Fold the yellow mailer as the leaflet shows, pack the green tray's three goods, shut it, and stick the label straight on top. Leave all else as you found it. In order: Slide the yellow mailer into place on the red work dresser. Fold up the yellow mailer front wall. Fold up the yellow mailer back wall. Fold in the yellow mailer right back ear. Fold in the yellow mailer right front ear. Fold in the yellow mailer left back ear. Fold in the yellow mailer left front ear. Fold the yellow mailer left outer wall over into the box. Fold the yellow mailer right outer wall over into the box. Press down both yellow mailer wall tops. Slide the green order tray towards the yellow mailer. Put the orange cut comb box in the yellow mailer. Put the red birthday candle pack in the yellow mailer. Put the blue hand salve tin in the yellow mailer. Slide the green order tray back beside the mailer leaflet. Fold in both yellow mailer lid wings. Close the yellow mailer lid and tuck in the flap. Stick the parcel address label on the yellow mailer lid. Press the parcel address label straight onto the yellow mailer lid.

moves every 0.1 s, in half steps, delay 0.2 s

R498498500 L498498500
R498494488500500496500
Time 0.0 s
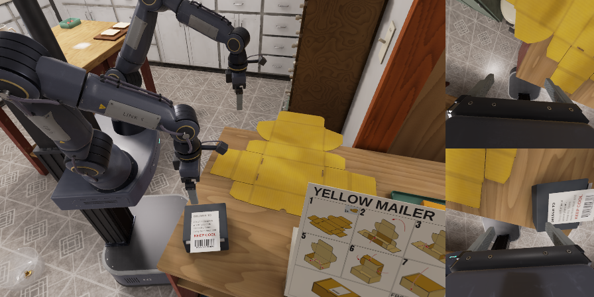C545 R473654364500600500504500400110e411551349 L508647462500600500504500400110e440559489

R496490465501500488500
R493480431501498478500
R489470398502498466500
R489462376503498460500
R489460366502498456500 L498500502
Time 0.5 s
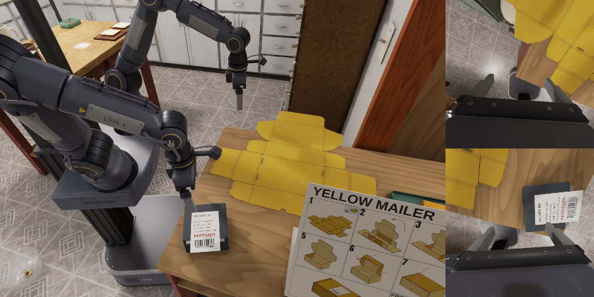C545 R473651354511599501505500400110e403550348 L508647462500600500504500400110e440559489

R491460364502496456500
R489460362502496456500
R491460366501496458500
R488462370501498458500
R488464371503498458500
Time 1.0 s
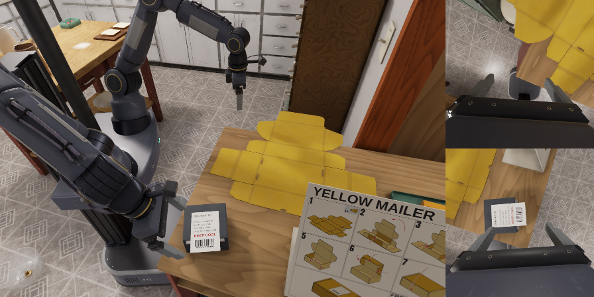C545 R470641319548587505508502400110e385550352 L508647462500600500504500400110e440559489

R489464376503498460500
R494464388499498464500
R495472415498498471500
R495482447499500480500
R495492479499500490500
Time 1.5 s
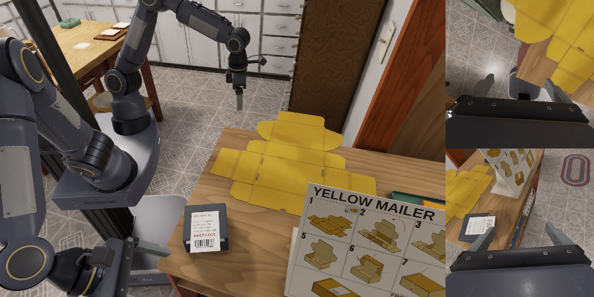C545 R468632287574566508510501401110e406550347 L508647462500600500504500400110e440559489

hold
R500500504
hold
hold
L498498502
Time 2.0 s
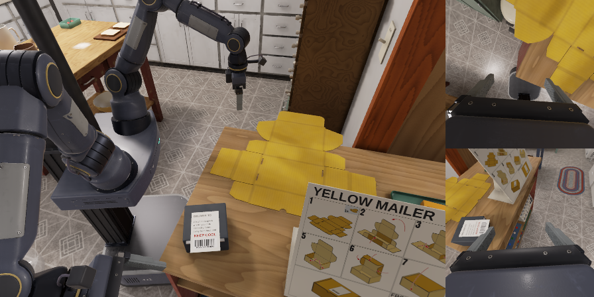C545 R468631282578562508511500401110e415553344 L508647462500600500504500400110e440559489

hold
hold
R497496506
R495494505
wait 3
B500502497
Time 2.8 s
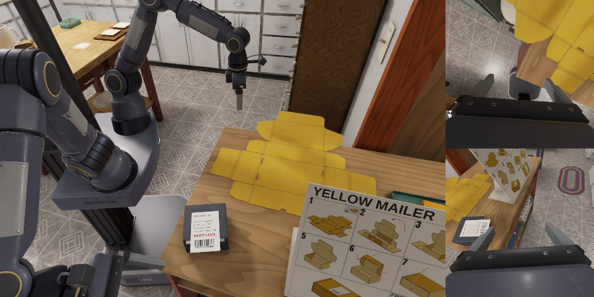C545 R468631283578562508511500401110e415553344 L508647462500600500504500400110e440559489

B501512486
B504526469
B506541453
B508550442
B509556434
B509554435
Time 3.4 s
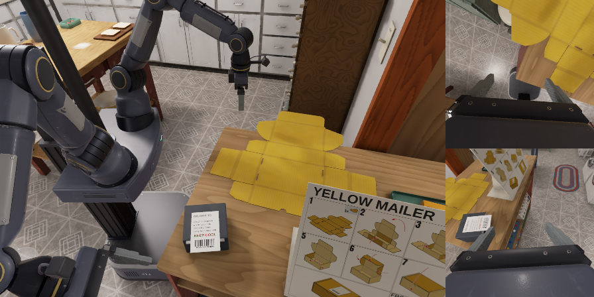C545 R457631286579562502503500400110e408553352 L511647461500600500496500400110e446559494

B508548442
B506539454
B503526469
R498500500
hold
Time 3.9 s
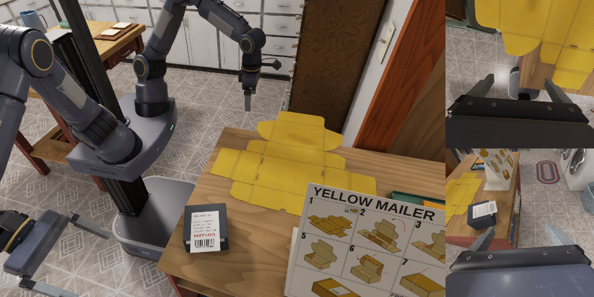C545 R430631299577562485481500402110e397553373 L520647459500600500475500403110e464559504

hold
hold
hold
hold
R503500504502498500500
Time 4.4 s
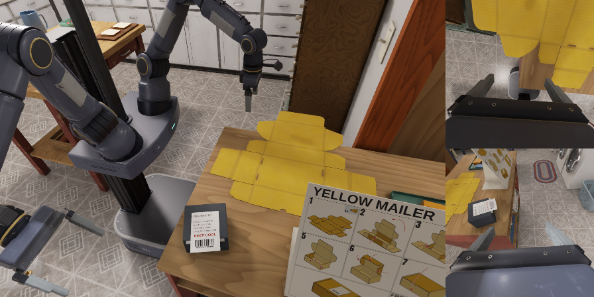C545 R427631300577562483479500402110e395553376 L521647458500600500473500404110e465559505

R513502510504496500500
R526504519508492503500
R539506529513488506500e502502498
R552510537517482508500e505504495
R561514546521480511500e509504493
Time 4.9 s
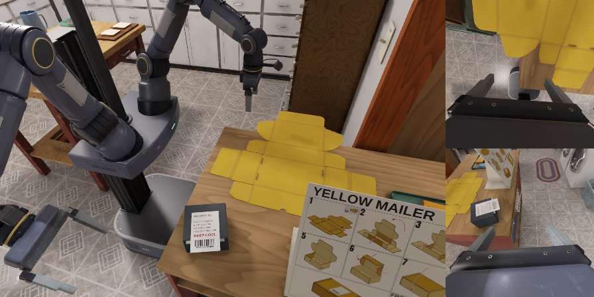C545 R430632302577563487482503402110e396553375 L521647458500600500473500404110e465559505

R566516555523476513500e513504492
R569514561524474517500e513506492
R572514569523474523500e515506490
R571512573521472527500e517506492
R569508577519472529500e517508490
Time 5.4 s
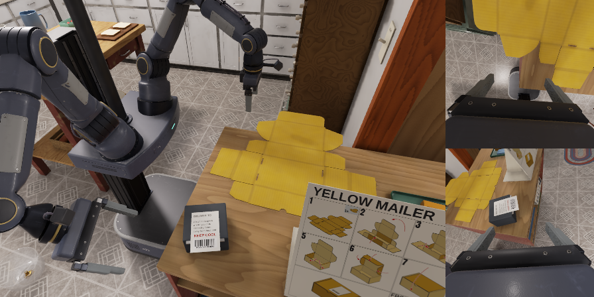C545 R446635314569571514499520402110e398554374 L521647458500600500473500404110e465559505

R563508574516474532500e518510488
R563504572510476535500e520510486
R560498566504480535500e520510488
R559492562496482534500e522510489
R556486555490486529500e520512488
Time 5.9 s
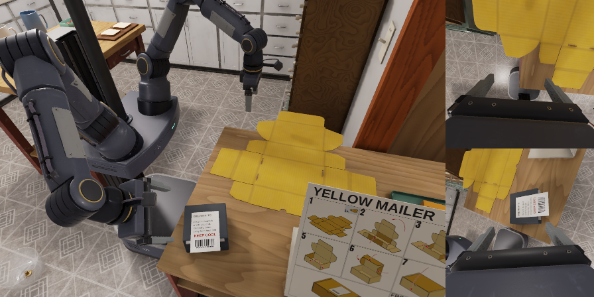C545 R464638333541582539514537408110e403556371 L521647458500600500473500404110e465559505

R558480552485490526500e522512489
R559476544481494522500e522512489
R558470537480498518500e522512489
R556466533476504511500e520512488
R557460529477506505500e517512490
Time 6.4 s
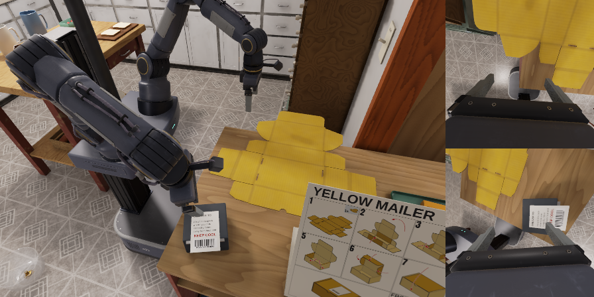C545 R480635347513593534515532406110e408559368 L521647458500600500473500404110e465559505

R557454527478508499500e517512492
R551454525478512495500e517512492
R548454522481514494500e515510492
R542454519485514492500e515510492
R534458516487512490500e513508494
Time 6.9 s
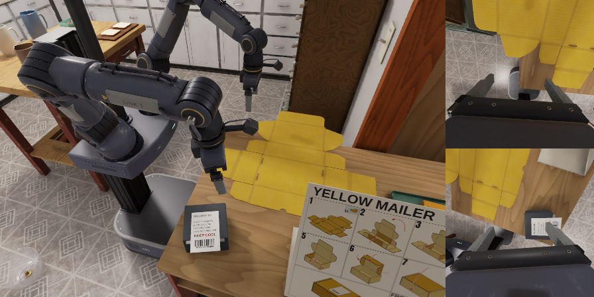C545 R494625354510599513508513401110e412562366 L521647458500600500473500404110e465559505

R529462514489510491500e511508495
R523468511493510491500e508506497
R517474508495508493500e508506497
R509482507497504496500e506504497
R503492504498502498500
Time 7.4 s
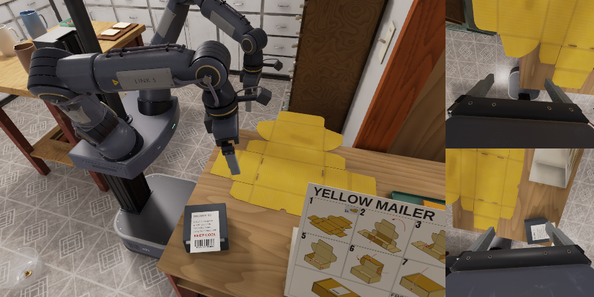C545 R504614358519598501497501400110e415564365 L521647458500600500473500404110e465559505

hold
hold
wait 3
R496498500
hold
hold
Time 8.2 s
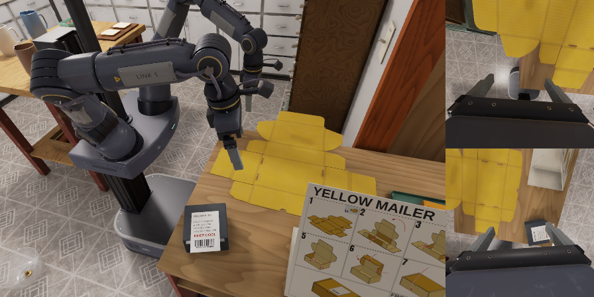C545 R505612358520598499495500400110e415564365 L521647458500600500473500404110e465559505

hold
R498500502 L498498502
R498504502
R498510502e502514498 Le498510500
R498516502e502522500 Le496518501
R498520502e504526500 Le496522503
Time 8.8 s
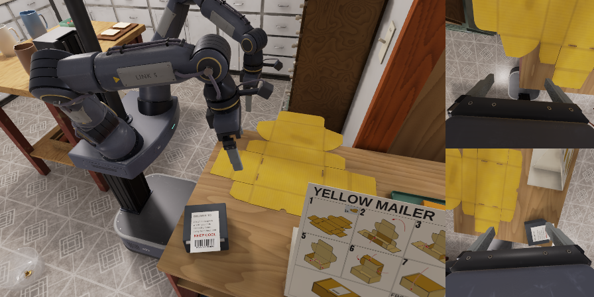C545 R505613358521598499495500400110e415564364 L521647458500600500473500404110e465559505

R498522502e502528500 L500494500e494524503
R498528502e502534498 Le494528501
R498534502e502538498 Le494532503
R498536502e504540500 L498498502e494534503
R500540502e502542500 Le492538501
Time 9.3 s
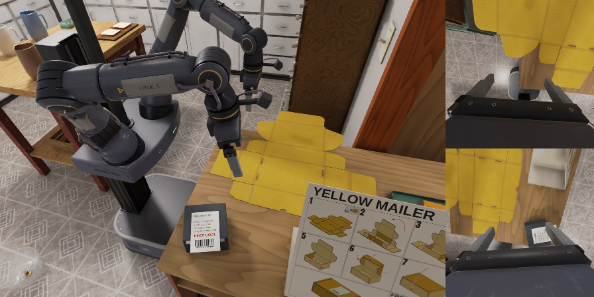C545 R505619358521598499495500400110e415571364 L521647458500600500473500404110e463564506

R500540502e502544500 Le494538501
R498542502e502544498 Le494538501
R498542502e502544498 Le496540500
R498542502e502544498 Le496540500
R498544502e502544500 Le496542498
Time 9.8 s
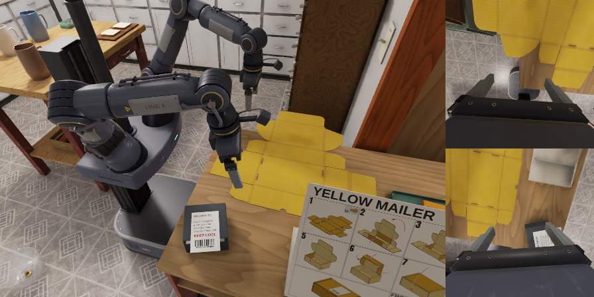C545 R505630358521598499495500400110e415581364 L521647458500600500473500404110e461574507

R498540502e502544500 Le496540498
R498534502e502544500 L498500502e498542498
R498532502e502540500 Le500540498
R500530502e502534500 Le500534496
R498524502e502528498 Le500526496
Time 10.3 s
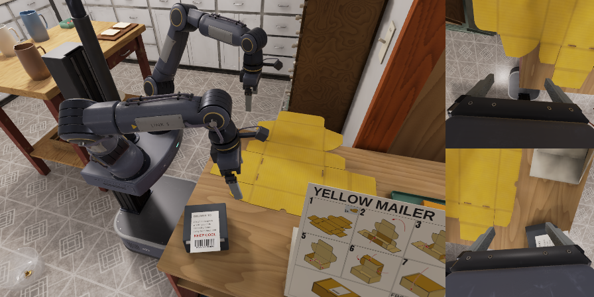C545 R505641358521598499495500400110e415593364 L521647458500600500473500404110e459584507

R498520500e502524498 Le500522496
R498516500e502518498 L498500500
R500510502e502512500 L498502500
hold
hold
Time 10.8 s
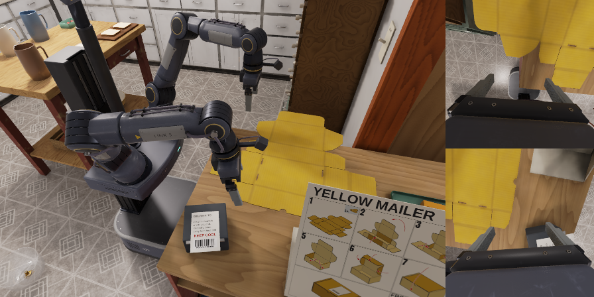C545 R505648358520598499495500400110e415600364 L521647458500600500473500404110e459591507

hold
hold
L506506485499502496460
L515514462497502490460
L527526429494504483460
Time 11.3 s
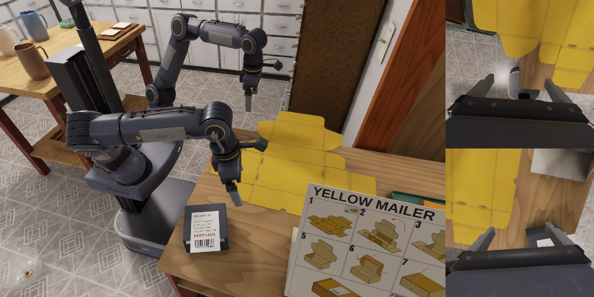C545 R505648358521598499495500400110e415600365 L521647458500600500473500404110e459591507

L536534406491506477500
L542540388489508472460
L545542385490508470464
L542540388490508470500
L544542389488508470500
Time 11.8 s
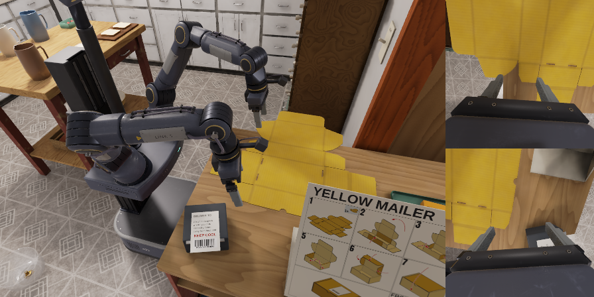C545 R505648358520598499495500400110e415600365 L530656436518598494468500405070e463595496

L543550395489506472500
L540560404491506475500
L531568431492504483500
R500498504500500500460 L519570458495502489500
R505500509500500498460 L508556487497502494500
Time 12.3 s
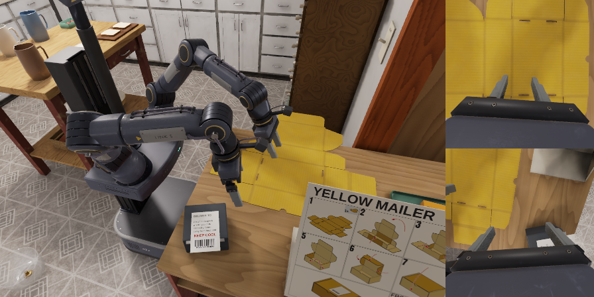C545 R505648358521598499495500400110e415600365 L541670408539591485462501408050e468604479

R512504516500500498460 L497538506
R523508525499500496500 L486516529498506500500
R534512533499500494460 L476514545500512500500
R541514539499500494460 L471514557502514502500
R541516539501500494460 L468514561501514504500
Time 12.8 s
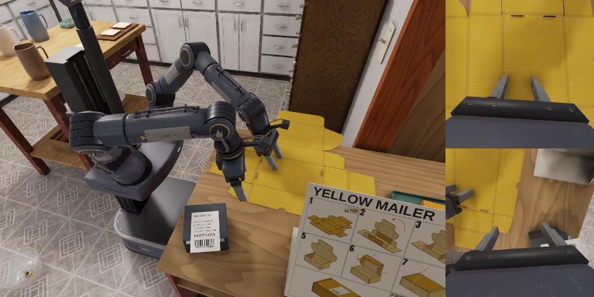C545 R509650361523597499495500400085e417600365 L541679407542588480458500409050e469606476

R543516540501500492460 L468514564501516504500
R541514539499500492461 L466514564504516502500
R543514540499500494500 L466514562503514504500
R543514540499500494500 L466514564503514506500
R542514537499500492500 L468514564505514505500
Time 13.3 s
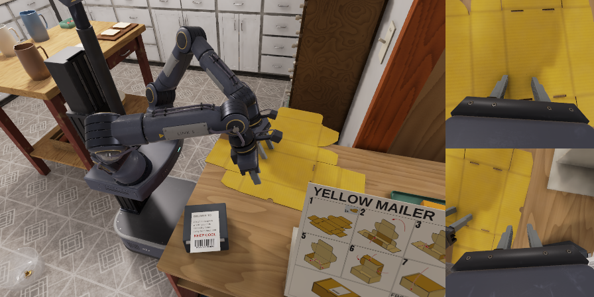C545 R520654371528596499495500400023e425603366 L534679420541588474446500416051e465597491

R541514539499500492500 L466514564503514504500
R541514539499500494500 L466514562503516504500
R541514539501500494500 L466514558503516504500
R542514537501500492500e535520510 L474514549505510505500
R542514537499500492500e535520512 L479514536505506505500
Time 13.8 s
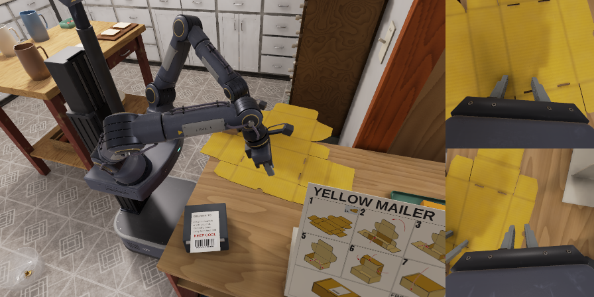C545 R532659381534594498495500400020e434606370 L526679434536588469435500424050e461592506

R542514537499500492500 L487514523503504504500
R540514537499500494500
R540514537499502494500
R540514537499500494500
R531510528501500494500
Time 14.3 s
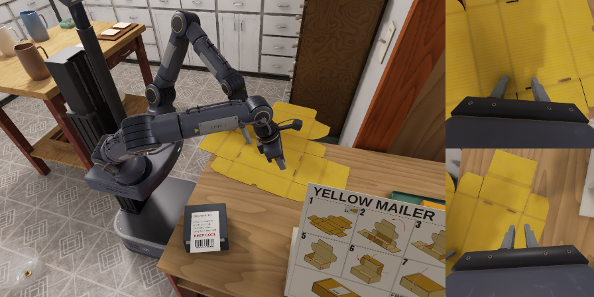C545 R543663390539592498494500400020e442611374 L523679439534588467431500427050e458591512

R520506519500500496500
R509502509
hold
R498498502
hold
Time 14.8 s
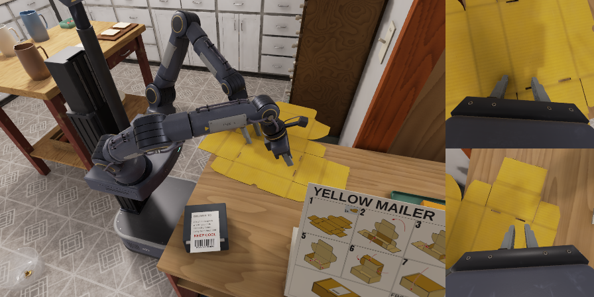C545 R549665396542591498494500400020e448614379 L523679439534588467431500427050e458591512

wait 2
R514504504500498498500
R532512506500494498500 L497512508504500502480
R555526511500490498500 L497506508
R573532515498488498500 L497498506
R578538518498486498500 L505488493
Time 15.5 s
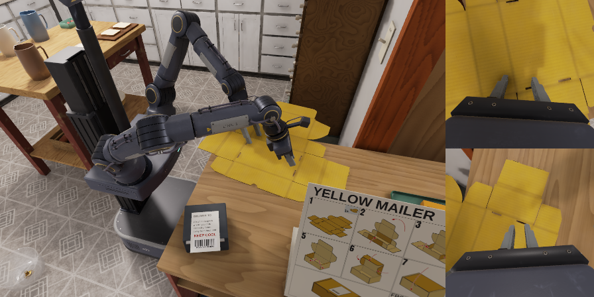C545 R552666396543590499496500400020e451616380 L523679439534588467431500428050e458591512

R573538515500486498500 L515478474502502502500
R549538508500492498500 L528482453
R526536505498496498500 L540492438
R510526501 L543500433
R502518500 L536504440
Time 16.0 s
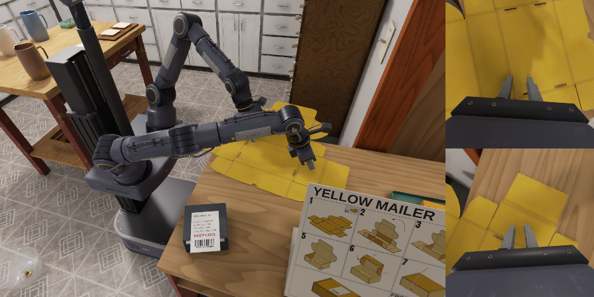C545 R570676400543590504507501400020e467635394 L527676435532589468431500428030e461593509

L523514461
L512522481502500500500
L505520495
R496512501 L500514500
R488512500 L495514507500498500500
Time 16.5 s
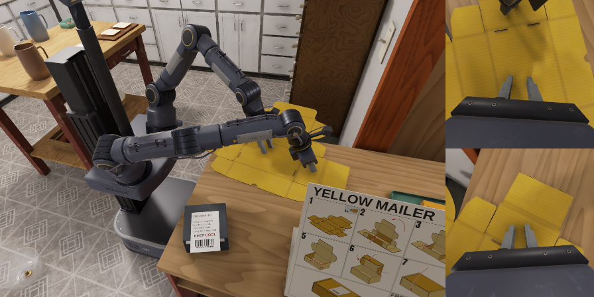C545 R571679400545590503508500400020e468636394 L535679422532590469431500428030e469599497

R476512501 L490514515502496502500
R454512500501502504500 L480514530502494502500
R436514500500504504500e454452436 L472516543502492502500
R425514501500504504500 L470516549502492502500
R423514500500504504500 L472516547504490502500
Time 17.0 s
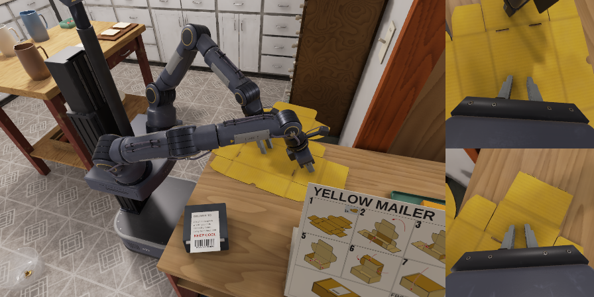C545 R568679400546589503507500400020e464631388 L534679424533589469432500427030e468598499

R426514499500504504500 L474516545504490502500
R424514498499504506500 L475516541503490504500
R422514498501504506500 L477516539503490504500
R423514500501504506500 L479516536503490504500
R423514500499504506500 L480516534504490502500
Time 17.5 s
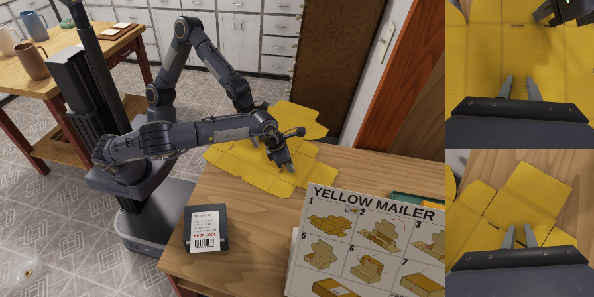C545 R551679400547588501503500400020e449617376 L527679433536589471437500422030e461593505

R423514502499504506500 L482516530504490502500
R423514502499504506500 L482516528503490504500
R423514504499504506500e455474488 L485516526503490504500
R423514504501504506500 L487516523503490504500
R427514505501504506500 L487516523503490504500
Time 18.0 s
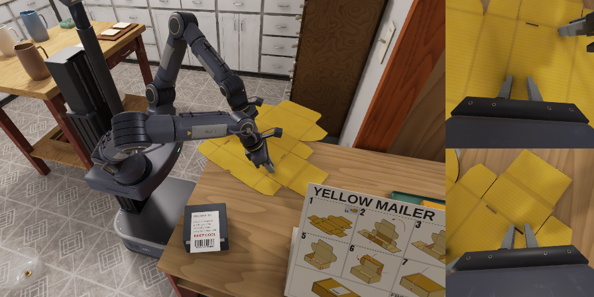C545 R534679400547588500499500400020e436606373 L523679439538589474443500418030e456590507

R441516505 L490516519
R457516505499502508500 L492516515502494502500
R474516501 L495516511
hold
hold
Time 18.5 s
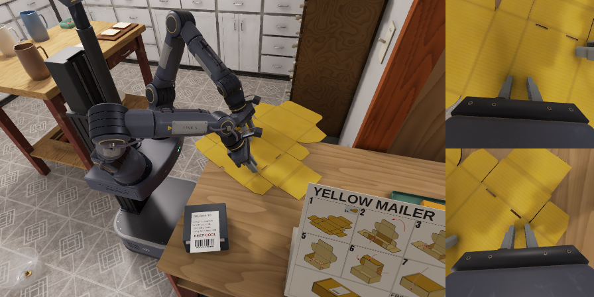C545 R520679401547588498497500400020e426600372 L521679442539589476448500415030e454589508

R488514500
hold
R490504501499498506500 L495514509
R494492501499492506500
R516480502500486502500 L497512510
R546470506500482498500 L495510509
R578482508500480498500
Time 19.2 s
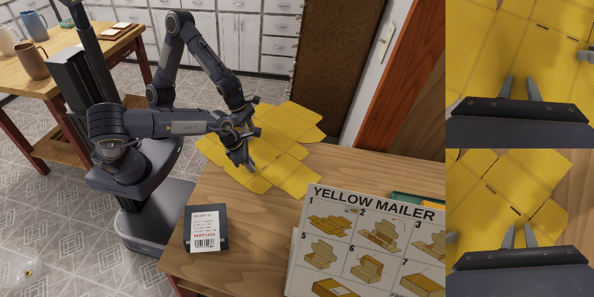C545 R519679401544590499499500400020e425600371 L521679442539589476449500414030e454589508

R604492509500478496500
R614498510501478494500 L497510508
R618496511501478492500
R616496510501478492500e590582525 L497510508502498502500
R612498508501480492500
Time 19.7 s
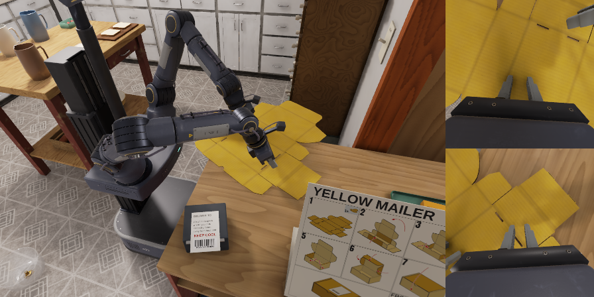C545 R540675403546588508518500402020e440611371 L521679442539589477449500414030e454589508

R598502506501484494500
R582500506501486494500
R564504506501488494500
R540514505500492496500
R518522502
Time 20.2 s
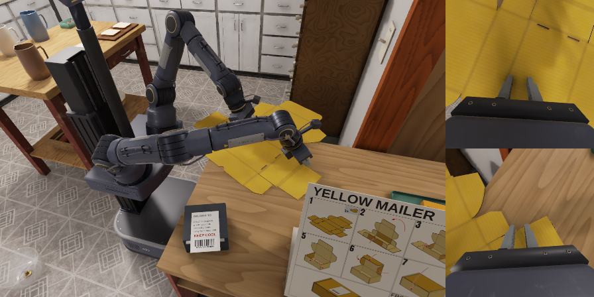C545 R567675404548586518534501406020e462631383 L521679443538589477449500414030e453589508

R506520501
R498512498
R493504495
R485500488 L497510506504498502500
R474500479498504500500 L497510506503498504500
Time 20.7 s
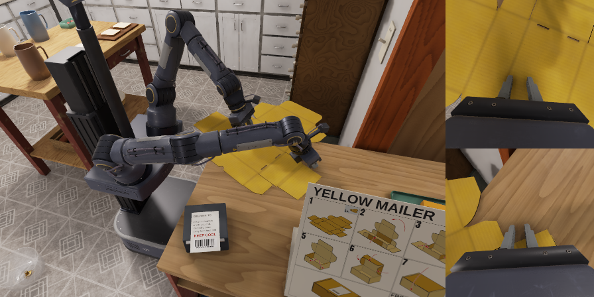C545 R573679405548585520538500407020e467638389 L521679443538589477449500414030e453589508

R466500467498508504500 L499510506503496504500
R455502458497514508500 L501510504502494502500
R452504452499518510500 L504510502502492502500
R446504449499520510500 L506510501502492502500
R444506451499522512500e464472463 L504510500502492500500
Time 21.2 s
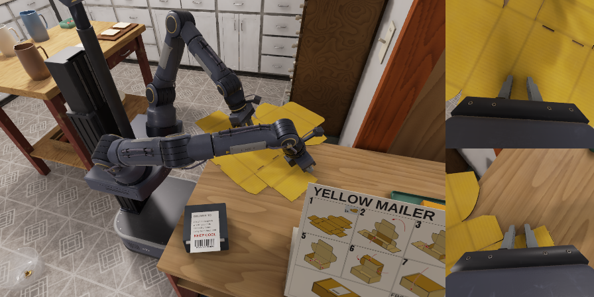C545 R567679399548586516533499406020e461632379 L521679443537590479451500413030e454589508

R443504457499522512500 L504510500500492500500
R438506460498522514500 L506510501500490500500
R438508462499520512500 L506510501500490500500
R434508464499522512500 L506510501500492500500
R433508469499522512500 L504510500500492500500
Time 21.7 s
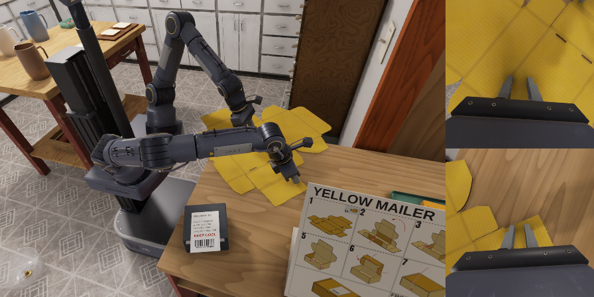C545 R553679387543590507515500401020e450623370 L522679442538591481457500410030e454589505

R431508473500522516500 L504510500502492500500
R428508477500522514500 L506510499500492500500
R428508483500522514500 L508510499500490500500
R425508489502522514500 L508510501500490500500
R428508493502522514500e465478494 L506510499500492500500
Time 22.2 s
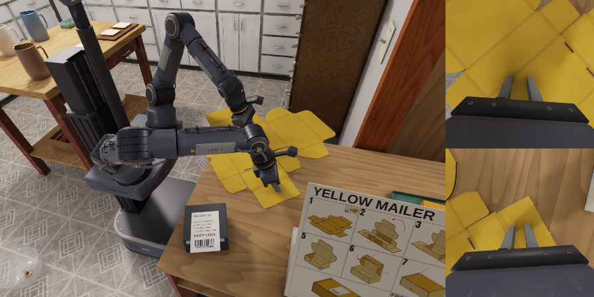C545 R536679379536593498495500400020e439613367 L523679442539591484463500407030e454589503

R428508495502522512500 L504510500500492500500
R432508498502520512500 L504510500500492500500
R443508501503516510500 L504510500500492500500
R462508501501510508500
hold
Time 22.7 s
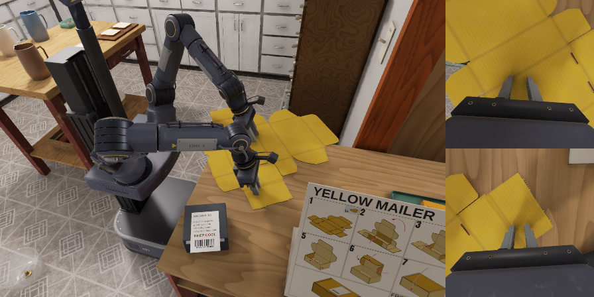C545 R519679377527596494476500403020e428606366 L524679441540590487470500405030e454589500

R492508503501502504500
hold
hold
R496496503500496500500 L502508502
R501484504499492496500
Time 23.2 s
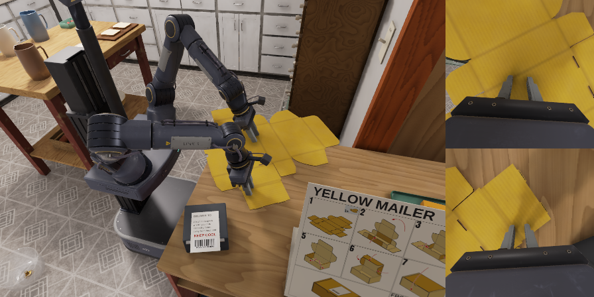C545 R515679377524597493471500404020e426604366 L525679441541591488471500404030e454590500

R529476508499484492500 L502506502
R559478515498476488500
R582488520498470486500
R594494522498468484500
R592500522500470486500
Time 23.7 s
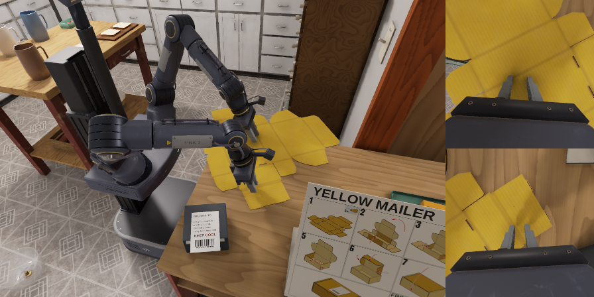C545 R520676378530595495482500402020e427605366 L525679441541591488472500404030e454590500

R576506518500474486500
R545514512499484490500
R518522504499494494500e511520491
R504520502499498496500
R498514502
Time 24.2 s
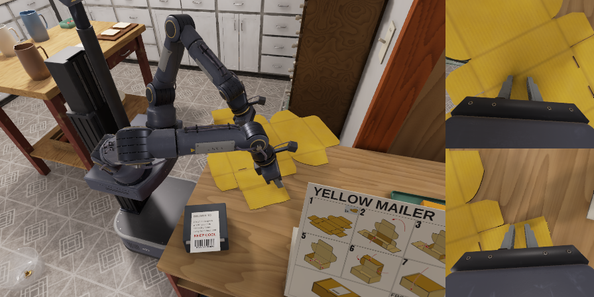C545 R540677383541591503506501400020e440614366 L525679441541591488472500404030e454590500

R490512501500502500500
R476514497500504502500
R454514494500506504500 L502506502
R436514492500508504500 L504506502
R426514493501510506500 L506506503
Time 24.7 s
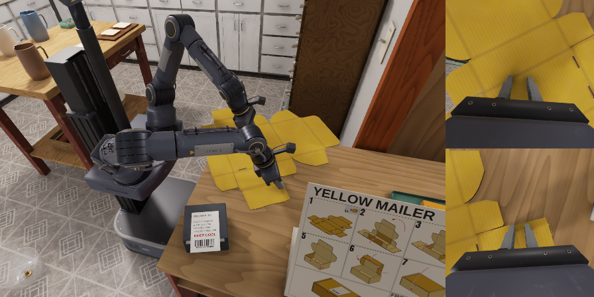C545 R540679383544590502505500400020e439614365 L525679441541591488472500404030e454590500

R426514495501510508500
R426514499499510506500 L504506502
R423514502499510506500 L504506502
R423514506501510506500 L504506502
R424514511501510508500 L506506503
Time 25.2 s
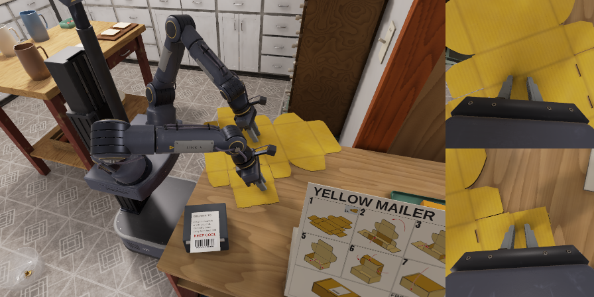C545 R525679381543590499498500400020e426605364 L526679441541591488472500404030e455590499

R425514517501510508500e459476509
R427514523501510508500e461480509 L506506503
R428516527501510508500
R430516530501508508500 L504506502
R433516534501508508500 L504506502
